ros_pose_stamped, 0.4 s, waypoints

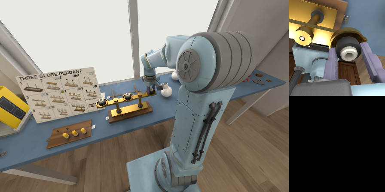R 447 -15 1033, -1 0 -100, 45 -89 0, 37. Base. Camera 18 158 1429, 69 -23 -69, -32 -95 0
pose: {position: {x: 0.4466, y: -0.0154, z: 1.0330}, orientation: {x: -0.973, y: -0.232, z: 0.003, w: 0.000}}
gripper: {position: 0.0375}
base: {forward: 0.0000, left: 0.0000, turn_left: 0.000}

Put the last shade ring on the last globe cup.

pose: {position: {x: 0.4614, y: -0.0143, z: 1.0319}, orientation: {x: -0.986, y: 0.169, z: 0.002, w: 0.001}}
gripper: {position: 0.0187}
base: {forward: 0.0000, left: -0.0001, turn_left: 0.000}
